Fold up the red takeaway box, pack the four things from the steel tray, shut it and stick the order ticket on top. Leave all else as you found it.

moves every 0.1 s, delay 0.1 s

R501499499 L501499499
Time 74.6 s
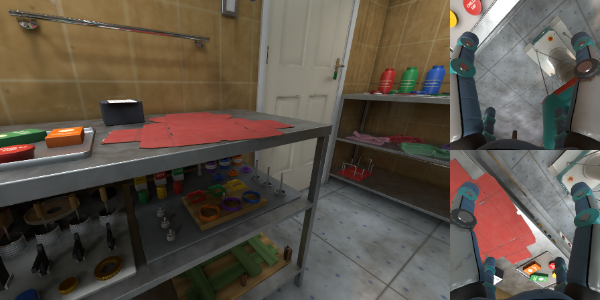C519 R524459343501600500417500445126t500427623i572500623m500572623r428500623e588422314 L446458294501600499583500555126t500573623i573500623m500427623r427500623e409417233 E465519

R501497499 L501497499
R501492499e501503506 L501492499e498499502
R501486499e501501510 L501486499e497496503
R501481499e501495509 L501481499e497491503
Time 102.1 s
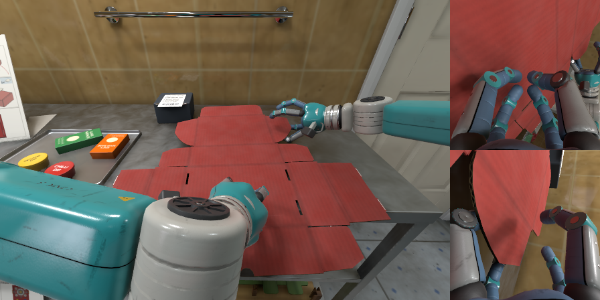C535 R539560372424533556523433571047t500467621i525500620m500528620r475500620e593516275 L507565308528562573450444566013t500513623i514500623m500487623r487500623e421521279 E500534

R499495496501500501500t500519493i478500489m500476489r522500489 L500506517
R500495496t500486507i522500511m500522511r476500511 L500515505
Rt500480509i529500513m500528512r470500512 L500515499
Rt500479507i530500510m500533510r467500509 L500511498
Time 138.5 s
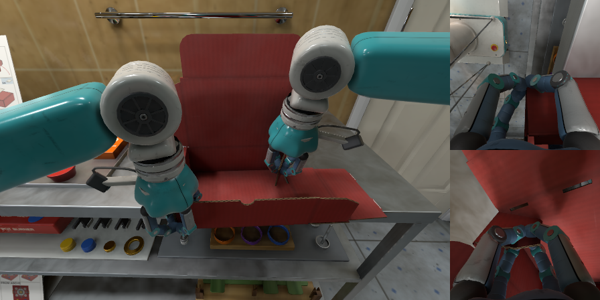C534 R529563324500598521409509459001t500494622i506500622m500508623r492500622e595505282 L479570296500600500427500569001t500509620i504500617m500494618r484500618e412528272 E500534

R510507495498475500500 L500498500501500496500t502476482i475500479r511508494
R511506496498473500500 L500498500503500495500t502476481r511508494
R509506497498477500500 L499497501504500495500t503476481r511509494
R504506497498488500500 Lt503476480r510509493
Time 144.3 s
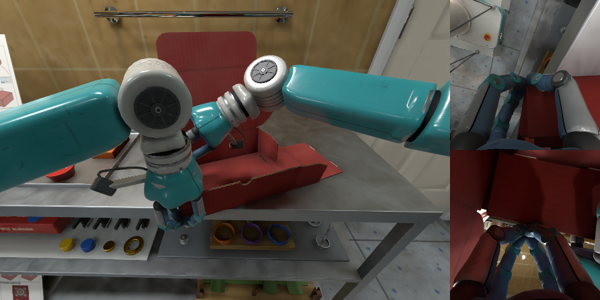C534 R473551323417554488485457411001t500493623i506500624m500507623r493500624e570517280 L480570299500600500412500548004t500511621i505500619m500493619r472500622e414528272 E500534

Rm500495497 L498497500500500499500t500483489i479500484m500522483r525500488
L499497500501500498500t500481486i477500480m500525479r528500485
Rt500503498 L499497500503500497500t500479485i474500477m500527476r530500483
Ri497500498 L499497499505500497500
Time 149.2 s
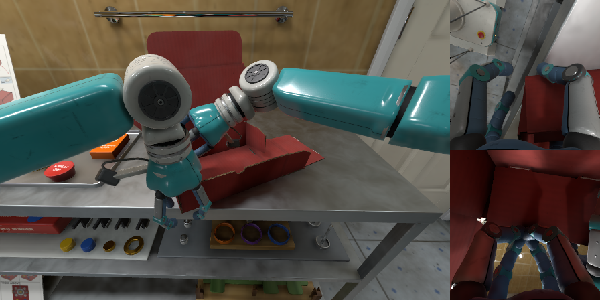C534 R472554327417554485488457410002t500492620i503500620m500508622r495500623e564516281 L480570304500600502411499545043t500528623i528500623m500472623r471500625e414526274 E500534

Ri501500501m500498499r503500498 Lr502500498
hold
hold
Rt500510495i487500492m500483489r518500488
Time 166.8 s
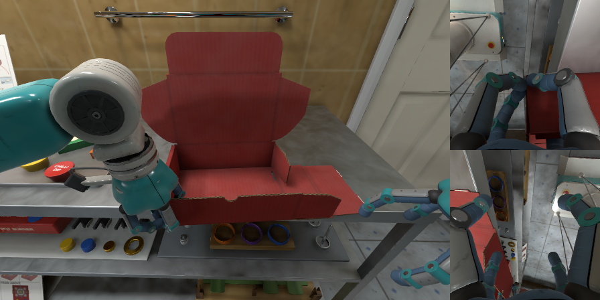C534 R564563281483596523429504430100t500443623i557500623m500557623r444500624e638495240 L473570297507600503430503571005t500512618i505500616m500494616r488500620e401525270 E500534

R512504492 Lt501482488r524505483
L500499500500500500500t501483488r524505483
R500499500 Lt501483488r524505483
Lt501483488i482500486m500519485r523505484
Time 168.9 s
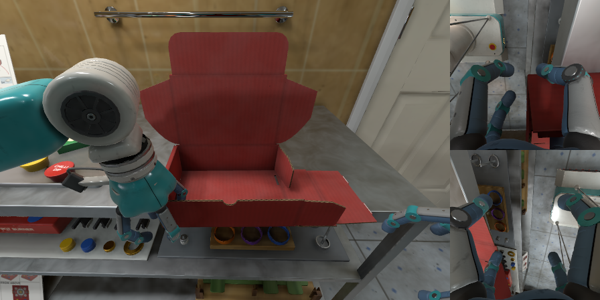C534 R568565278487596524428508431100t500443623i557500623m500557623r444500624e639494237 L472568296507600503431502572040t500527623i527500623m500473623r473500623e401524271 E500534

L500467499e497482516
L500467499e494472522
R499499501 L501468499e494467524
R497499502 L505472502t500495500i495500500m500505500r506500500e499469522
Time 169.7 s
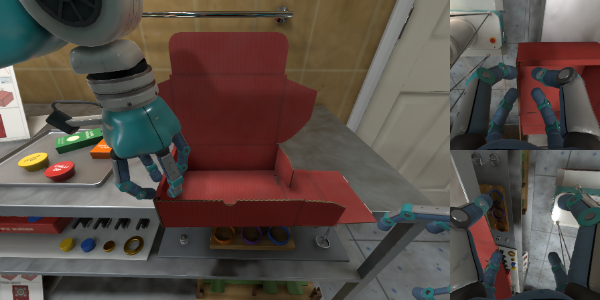C534 R567565279487596524428508431100t500443623i557500623m500557623r444500624e639496239 L479549302507600503431502572021t500517623i518500623m500482623r483500624e408507286 E500534

R497499502 L533493531500499500500t500497500i496500500m500504500r504500500
R497499501 L530496529t500493496i489500494m500511494r512500494
R497499501 L523506522t500503502i504500503m500496503r495500503
R497500501 L514519514t500499499i497500499m500503499r502500499
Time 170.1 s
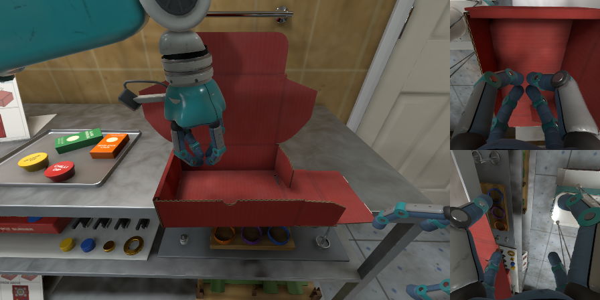C534 R566565280487596524428508431100t500443623i557500623m500557623r444500624e638497240 L493548315507600503430503571006t500510621i509500620m500491620r492500620e422503291 E500534

R497500501 L506532506t500492496i488500493m500512493r512500493
R497499501500499500500 L501540500t500502501i501500501m500499501r498500501
R497499501 L499537499t500497499i494500497m500506497r506500497
R497499502 L499530499t500505503i506500503m500495503r494500503
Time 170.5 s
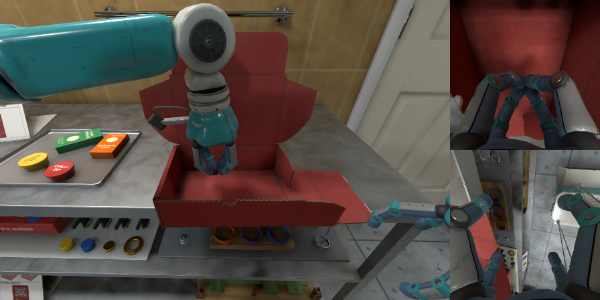C534 R564565281487596524429508430100t500443623i557500623m500557623r444500624e637498241 L495563317506600503430502571005t500510621i508500620m500491621r492500620e425509288 E500534

R497499502 L500520499t500499500i498500499m500502499r502500499
R498499501 L500513500t500503502i505500503m500496503r495500503
R498499501 L500510500m500497502
R497499501 L500509499
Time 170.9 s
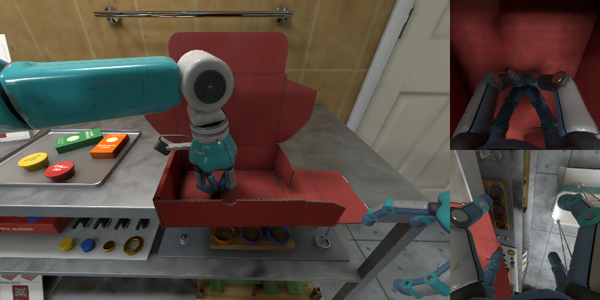C534 R563565282487596524429508430100t500443623i557500623m500557623r444500624e636499242 L495571317507600503430502571007t500510621i509500621m500490622r490500622e426512286 E500534

R498500501 Lt500503502i504500502m500497502
R500500501 L500509499t500504503i505500503m500496502
Li506500503m500495502r498500501
Lt500505503
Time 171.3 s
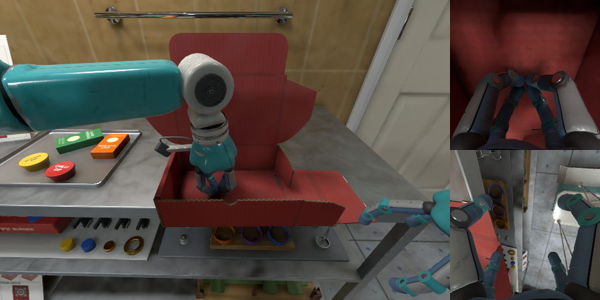C534 R563566282487596524429508430100t500443623i557500623m500557623r444500624e636500243 L495571318507600504430502571007t500510621i509500621m500490622r488500623e426512287 E500534

Li507500504m500494503
Lt500506504i508500504m500494503r498500501
R500499501 Lt500507504i509500504m500493503
R500500502 Lr497500501
Lt500508504i510500504m500492503
Li511500505m500492504
Lt500509505m500492504
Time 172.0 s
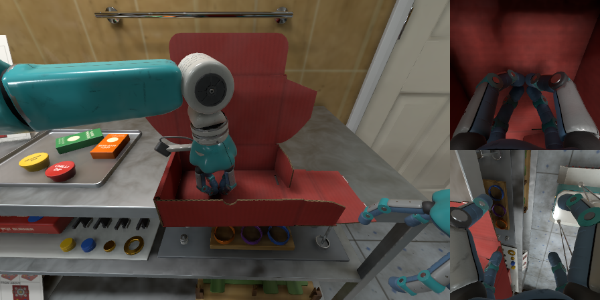C534 R563566282487596524429508430100t500443623i557500623m500557623r444500624e636500243 L495571318507600504430502571008t500510622i510500622m500489622r487500623e426512287 E500534

Lt500510505i512500505m500492504r498500501
R487499500500500499500 L500510498t500510505i513500505m500491504r499500500
R470500499501500498500 Lt500511505i513500505r501500500
R470500507
R482500518501500499500 L499511498i514500506m500491504
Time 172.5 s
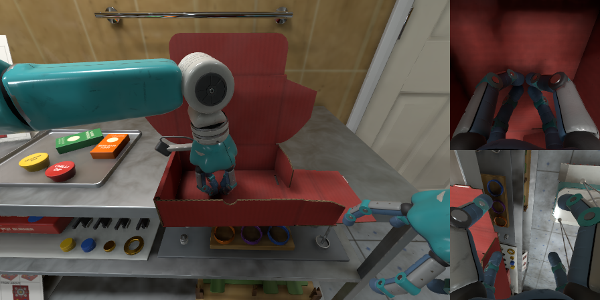C534 R554566283488596525429510430100t500443623i557500623m500557623r444500624e629507250 L496571318507600504430502571009t500510622i510500622m500488623r486500623e426512287 E500534

R491500526498500501500 Lt500512505
R493498531494499503500 Li515500506
R489495531492499502500r499500499 L499512498t500513505m500491504
R481494527490500500500 Li516500506m500490504
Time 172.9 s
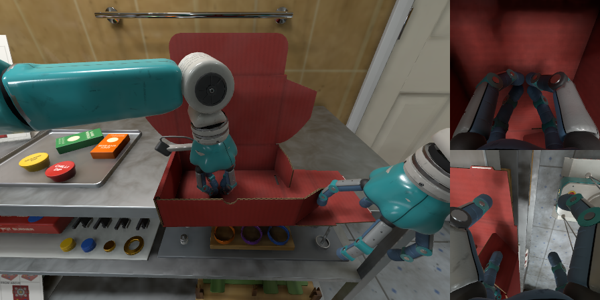C534 R549566295486597518430503429100t500443623i557500623m500557623r445500624e623507259 L496571318507600504430502571009t500511622i510500622m500488623r487500623e426512287 E500534

R472493519489501498500r497500499
R468493512488500497500 Lt500514505i517500506
R467493502488500495500
R467492493488500493500r497500500 Lt500515505i518500506
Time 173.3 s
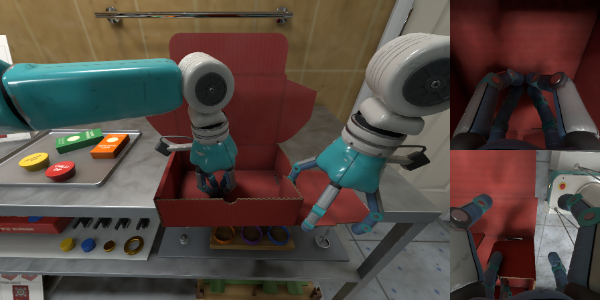C534 R536563300491600501429494430100t500443623i557500623m500557623r444500623e608508273 L496571318507600504430502571009t500511622i511500622m500488623r487500623e426512287 E500534

R473491487490500493500 L498513498m500489504
R480492483492500494500 Li518500506
R489493486495500497500 Li519500506
R496494494 L498513497
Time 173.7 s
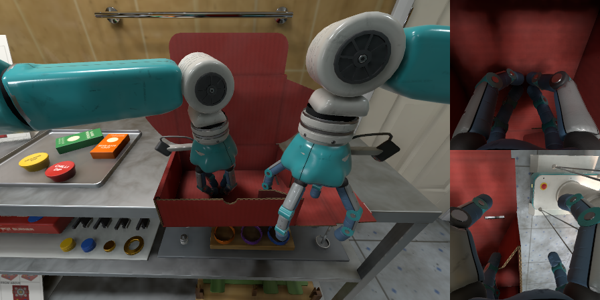C534 R527560294499599489429491431100t500443623i557500623m500557623r442500623e597508279 L496571318507600504430502572010t500512622i511500622m500488623r487500623e426512287 E500534

R504491504502500504500 L498514497m500489504
R510486512505500508500r501500500 Li520500506
R518485513507501511500e531497484 Li520500507
R524486509507501514500 Lt500514505m500488504
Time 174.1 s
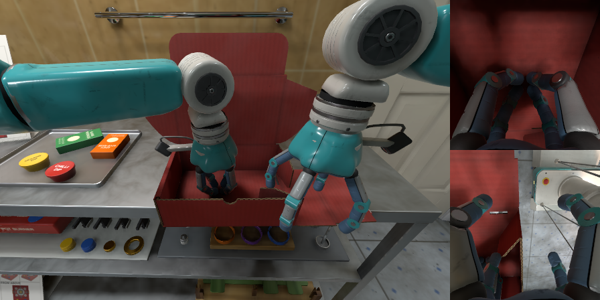C534 R531555297489599495429488430100t500443623i557500623m500557623r442500623e605507276 L496571318507600504430502572011t500512622i511500622m500488623r487500623e426512287 E500534

R533497502506502517500r501500500 Li520500507
R542511496504504519500r501500500 Li521500507
R547519492502505520500
R549521491501505520500 L497515497m500489505
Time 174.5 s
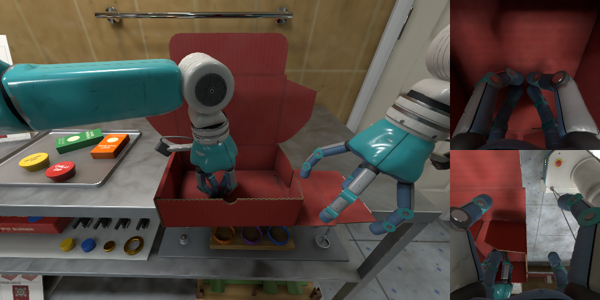C534 R548558296462592503431474433100t500443623i557500623m500557623r442500623e627506253 L496571318507600504430502572012t500512622i511500622m500487623r487500623e426512287 E500534

R550522492501505521500 Li522500508
R550521492501505521500
R550521492502505521500
R549521493502505520500 L497516497t500512505i523500507
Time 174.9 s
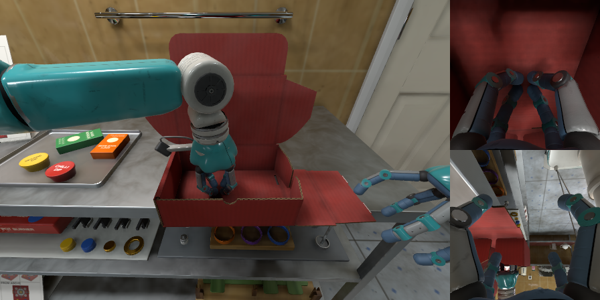C534 R569567291435576509437454438100t500443623i557500623m500557623r443500623e639502229 L496571318507600504430502572013t500513623i511500622m500487623r487500623e426512287 E500534

R534515495502504514500
R513506498 Lt500511505i524500507
hold
hold
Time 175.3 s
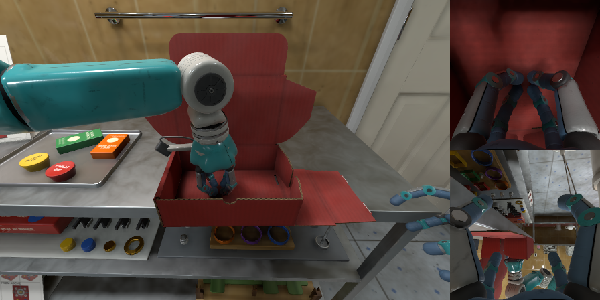C534 R578571290427567514441448439100t500443623i557500623m500557623r443500623e639504221 L496571318507600505430502572013t500513623i511500623m500487623r487500623e426512287 E500534

Lt500510504
Li525500507
R499499501500500501500
Lt500509504
R499500501 Li526500507m500489504
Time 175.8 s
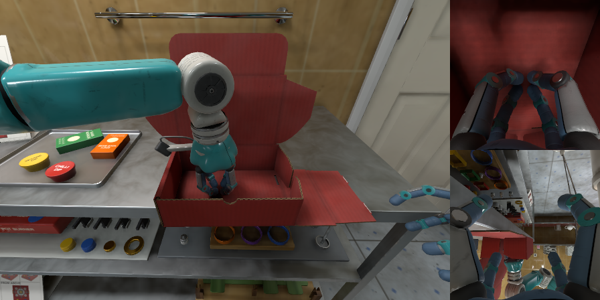C534 R578571290427566514441447439100t500443623i557500623m500557623r443500623e639505221 L496571318507600505430502572013t500513623i511500623m500487623r487500623e426512287 E500534

hold
Lt500508504
Li527500507
R500506501
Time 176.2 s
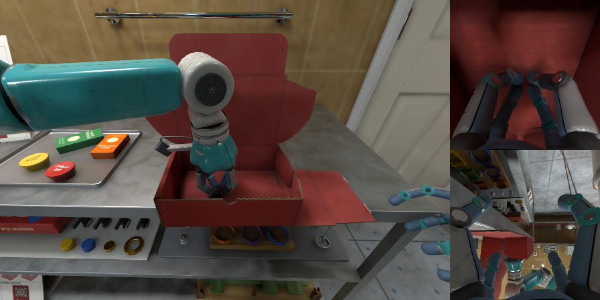C534 R577571290426566514441447439100t500443623i557500623m500557623r443500623e639505221 L496571318507600505430501572013t500513623i512500623m500487623r487500623e426512287 E500534

R499526501500500501500
R497541502500500502500 Lt500508504
R494537502 Li527500507
R489523502499501501500 Lt500507503
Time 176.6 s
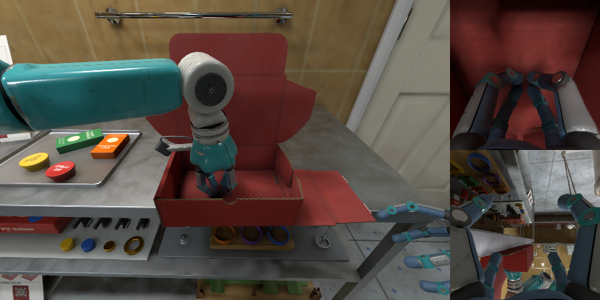C534 R576584290425565513442446439100t500443623i557500623m500557623r443500623e633515222 L496571318507600505430501571013t500513623i512500623m500487624r487500623e426512287 E500534

R478510503 Li528500507
R473497504500500500500 Lm500490503
R481479504
R492467503
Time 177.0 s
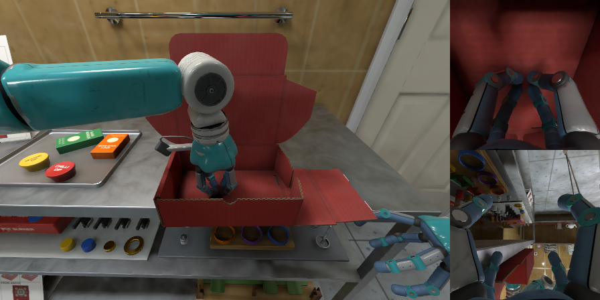C534 R567584291425564514443446439100t500443623i557500623m500557623r445500623e631517224 L496571318507600505430502571014t500513623i512500623m500486623r487500623e426512287 E500534

R493464502501500499500e513479503
R490466502502500499500r498500500e512480504 Lm500492503
R487468502503500500500 Lt500506503i529500507
R484472503507500499500
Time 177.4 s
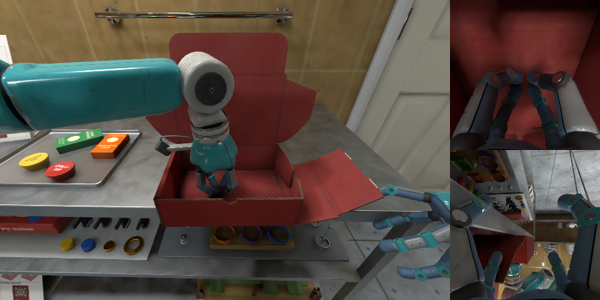C534 R563569292425565516442448438100t500443623i557500623m500557623r444500623e636509225 L496571318507600505430502572014t500513623i512500623m500485623r487500623e426512287 E500534

R478476506514499498500 Lm500493503
R474481508520498497500
R474487508522500496500 Lm500494503
R475491508523501495500r498500499
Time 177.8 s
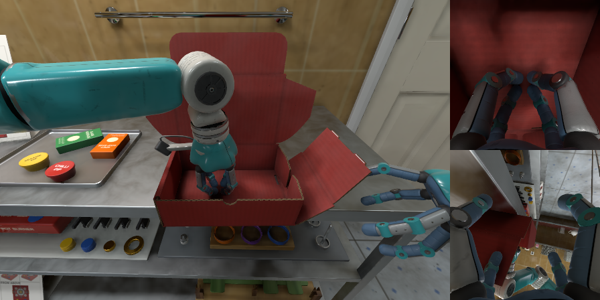C534 R553560295429562532440470426100t500443623i557500623m500557623r444500623e636508225 L496571318507600505430501571014t500513623i512500623m500486624r487500623e426512287 E500534

R476494508524502494500 Li530500507
R477497509524504494500 Lm500495503
R478499512523506493500r498500500 Lt500505502
R479501514520508491500
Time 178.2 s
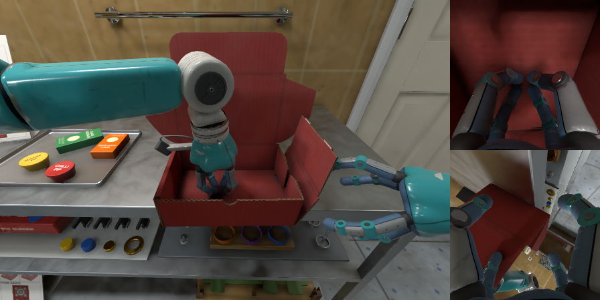C534 R542558300437553557435503424100t500443623i557500623m500557623r443500623e627524218 L496571318507600505430502572014t500513623i512500623m500486624r487500623e426512287 E500534

R479502513515509491500e451546477 Li530500507
R481502511508509492500 Lm500496502
R483501510497506492500
R484500508486504490500 Li531500507
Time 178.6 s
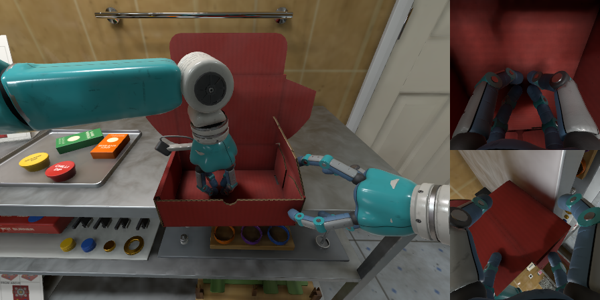C534 R535559305451553569428519434101t500443623i557500623m500558623r442500623e608539215 L496571318507600505430502572014t500513623i512500623m500486624r487500623e426512287 E500534

R486499508481503488500
R489498508479503486500r501500501 Lt500504502m500497502
R491499507479502485500m500496501e475500552
R491501506479502484500r503500501
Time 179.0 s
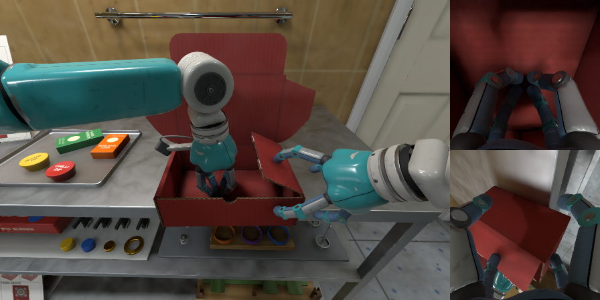C534 R530559306465578551428513432103t500443623i557500623m500560622r440500623e600541234 L496571318507600504430502572014t500513623i512500623m500486624r487500623e426512287 E500534

R492503505479503484500m500495502
R494505505480503483500m500494502r503500501 Lm500498502
R496508504481502483500r503500501
R499510504483502484500m500493502 Li532500507m500498501
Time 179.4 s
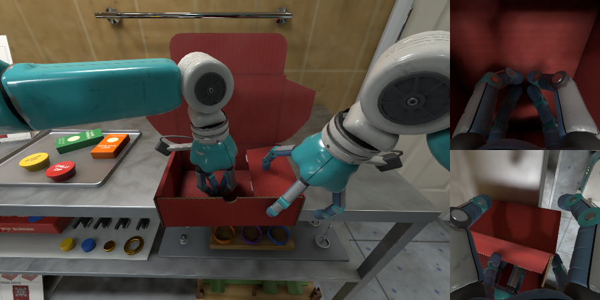C534 R528561306486595526429509430103t500443623i557500623m500560623r442500623e588538253 L496571318507600504430502572014t500513623i512500623m500486624r487500623e426512287 E500534

R503513503486502486500m500493501e486488525 Lt500503502
R507514501488502489500m500492501r503500500e497487520 Lm500499501
R511513498490502492500m500492501e506488515
R512510497492501494500e509490511
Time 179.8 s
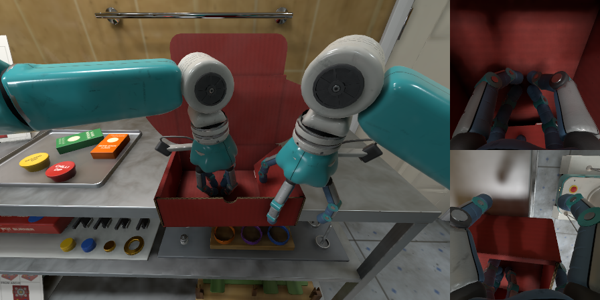C534 R530566305501600509428507430099t500443623i557500623m500556624r441500623e586533261 L496571318507600505430502572014t500513623i512500623m500486624r487500623e426512287 E500534

R508506498m500495500r505500501e506494506
R504502500m500500499 Lm500500501
Rm500504499r506500501
hold
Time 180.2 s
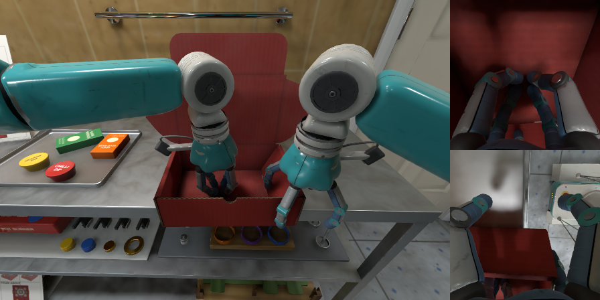C534 R532567305504600506429507430096t500443623i557500623m500553623r441500623e588532263 L496571318507600505430502572014t500513623i512500623m500486624r487500623e426512287 E500534

Rm500504500r507500501 Lt500503501
R501501499498500500500t500501500i498500501m500499500r504500501 Lm500501500
R502504495497500502500t500507500i490500501m500490500r511500501e505500498
R503505493496500503500t500514500i479500500m500478499r521500500e509500497
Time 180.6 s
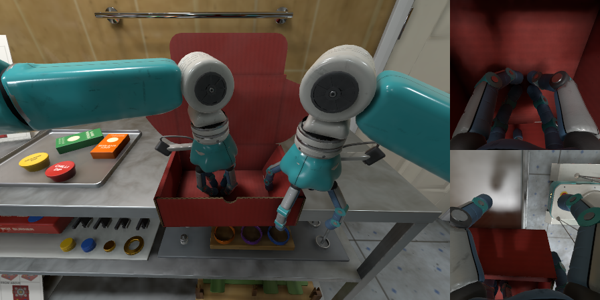C534 R532568303502600504429504430095t500445623i554500624m500553623r442500623e589532262 L496571318507600504430502572014t500513623i512500623m500486624r487500623e426512287 E500534

R501504495t500524498i466500495m500466495r536500497e507498500
R499502499t500520497i470500494m500470494r537500495e504496503 Lm500502500
R500501500t500489500i512500500m500512501r501500500e504495504
R502501502t500487501i518500502m500504501r496500499e504494505
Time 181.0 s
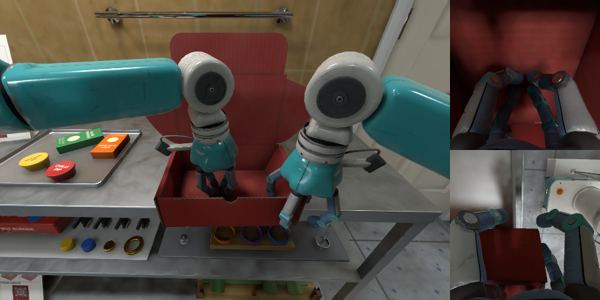C534 R531569302500600502429501429055t500464622i526500621m500532622r454500624e590530263 L496571318507600504430502572014t500513623i512500623m500486624r487500623e426512287 E500534

R502501502t500495501i515500503m500511501r506500500e504495505
R499501502t500503500i504500500r508500500e503495505 Lt500502501m500503499
R498500502500501500500r510500500e502495505 Li533500507
R499500501t500504500i498500500m500499500r501500500e502495504
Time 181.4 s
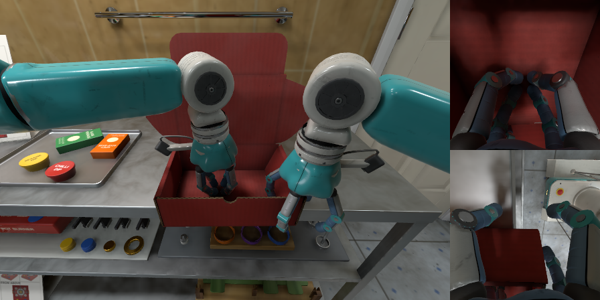C534 R530569302500600502429501430072t500457623i542500623m500542623r453500623e592528265 L496571318507600504430502572012t500513623i512500623m500487623r487500623e426512287 E500534

R499501501t500505499i492500499m500491499r507500499e500497503
R498500502t500512498i482500497m500480496r517500498 Lt500502502m500499500
R498500503t500520494i470500490m500469489r531500492
R498500503t500518495i474500491m500473490r531500492
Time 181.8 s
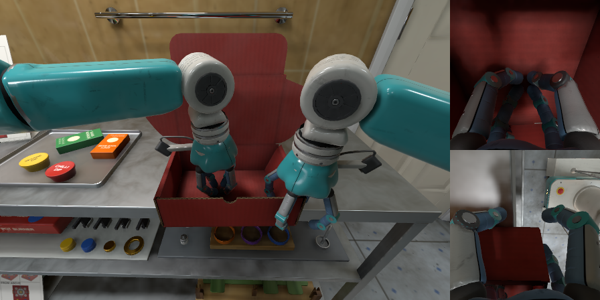C534 R529569302500600501429501430049t500469621i526500620m500531622r460500622e591527266 L496571318507600505430502572011t500513623i512500623m500488623r487500623e426512287 E500534

R499500503t500491502i512500503m500506502r496500501 Li532500507
R500500503t500492504i514500506m500505502r501500501
R499500502i516500506m500505503r506500502
R498500500t500503501i501500502m500502501r500500501
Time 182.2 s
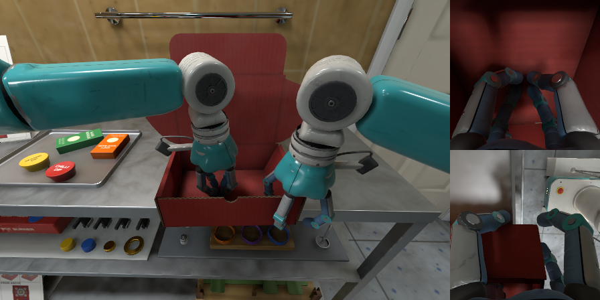C534 R528570302500600502429501430052t500467623i531500623m500532623r463500623e591527266 L496571318507600505430501572012t500513623i513500623m500487623r487500623e426512287 E500534

R498500499t500502500i499500500m500499500r501500500 Li531500507
R498500498t500506498i488500496m500489496r510500497
R498500498t500514494i476500490m500475490r525500491
R498500499t500515494i477500490m500476490r526500491
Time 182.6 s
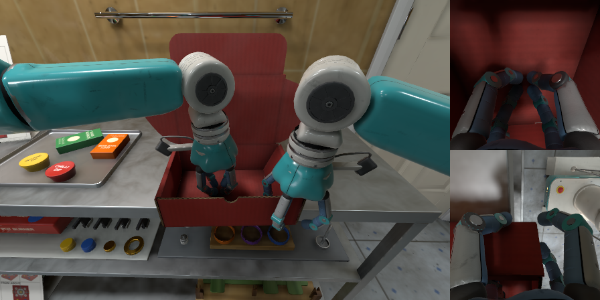C534 R527570301500600502428501430037t500475621i523500620m500525621r469500622e590528266 L496571318507600505430501572012t500513623i513500623m500487623r487500623e426512287 E500534

R501500500t500519491i473500485m500471484r532500484e502498502
R502499500t500520490i472500483m500472483r534500482e505496503 Li530500507
R504499501t500521489i476500485m500476485
R503499502t500518490i478500485m500477485r530500483
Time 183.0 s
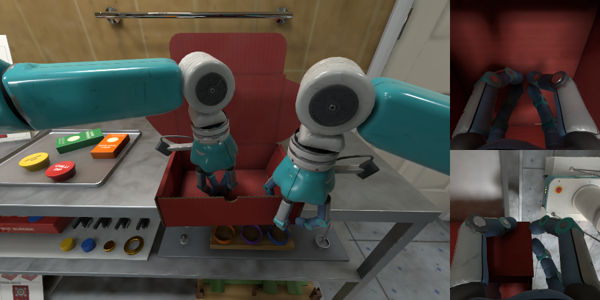C534 R528570299500600501429501430021t500480619i514500618m500514617r479500619e591527266 L496571318507600505430501572012t500513623i513500623m500487623r487500623e426512287 E500534

R503498502m500480487r524500486
R502497502t500512493i483500487m500483488r516500490
R500497503499500500500i485500490m500485490r511500494
Ri486500489m500486490 Lt500502501
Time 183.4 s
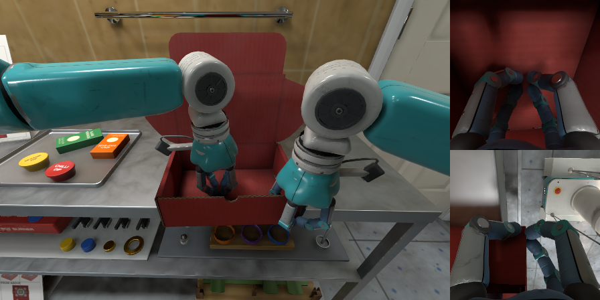C534 R529570298501600500429500430011t500485617i508500615m500509615r489500615e592527266 L496571318507600505430501571012t500513623i513500623m500487623r487500623e426512287 E500534

R501496504500500501500i487500490r512500493 Li529500507
R501496503501501503500
R501495503502501505500m500488491
R501495503504500506500t500509495i488500491r513500492 Li529500508
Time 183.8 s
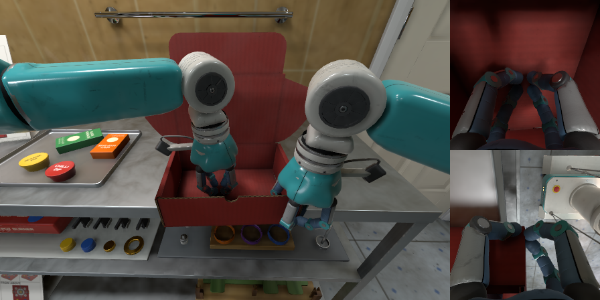C534 R529570298497600500428498430009t500485617i507500615m500508615r488500616e594528264 L496571318507600505430501572012t500513623i513500622m500487623r487500623e426512287 E500534

R501495503r514500491
Rm500489492 Li528500508
Ri489500492r514500490
Rt500508495
R500496504 L497514496
R501497506502499499500 L499505499
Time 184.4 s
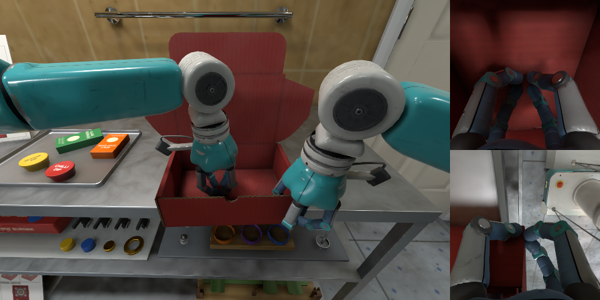C534 R529570298494600502428497430008t500486617i507500615m500507615r488500616e595528263 L496571318507600505430501572012t500513623i512500623m500487623r487500623e426512287 E500534

R501498508503498498500 L500492500
R501498506502498499500r515500489 L500474499t500500501i527500507
L502462498500500497500t500493499i494500500m500505500r506500499
L511464501502501490500i473500495r506500500
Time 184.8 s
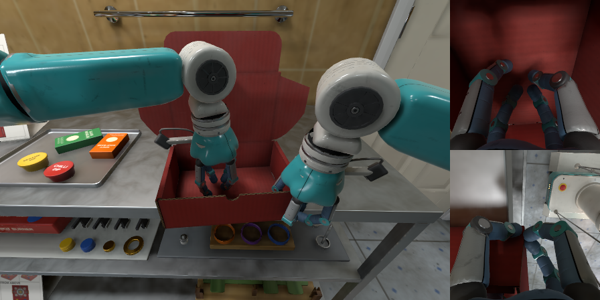C535 R530570300495600504430500428008t500486617i507500614m500507614r488500616e596527264 L496563318507600503430503571013t500514624i536500630m500487623r487500623e425508288 E500534

L520475503504502483500t500493499i470500493
L525483504504502479500t500494500i480500494m500505500r505500500
Ri489500492 L528486504505502477500t500495500m500505500r506500499
L530487504505503476500i494500498m500506500r506500499
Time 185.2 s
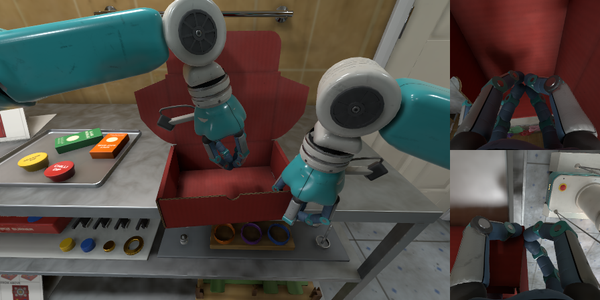C534 R530570300495600505430500428008t500486617i507500614m500507614r488500616e595527264 L506553320533594507434517573002t500507624i508500625m500492624r492500624e422511287 E500534

Rt500507496 L530487504505503476500t500494497i490500495m500506497r508500496
L529486505505503476500i489500495m500507496r509500496
L528486505505502476500t500494497i490500495
L528487504505502477500t500493497i490500495m500507496r509500496
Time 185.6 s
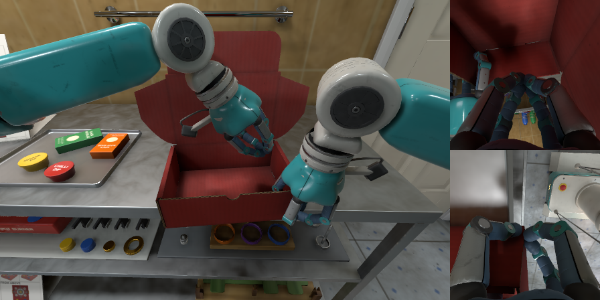C534 R530570300495600505430500428008t500486617i507500614m500507614r488500616e595527264 L520547322565575511447534578000t500506624i508500625m500493624r492500625e422518282 E500534

L524491504505502480500r509500495
L516502503503501486500t500494497r508500496
L508511501501501493500t500495497i492500496m500506497r507500496
L503509499501501497500
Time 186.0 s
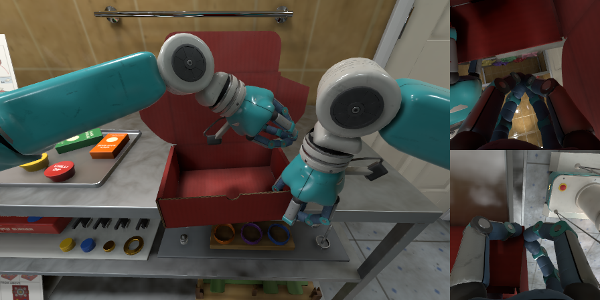C534 R530570300495600505430500428008t500486617i507500614m500507614r488500616e595527264 L529546323582556513459543580000t500506625i508500625m500493624r493500625e425523278 E500534

Rr515501488 Li491500496
Lt500494497i491500495m500507497r508500496
Lm500507496
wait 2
R500498498 L500498499t500495496
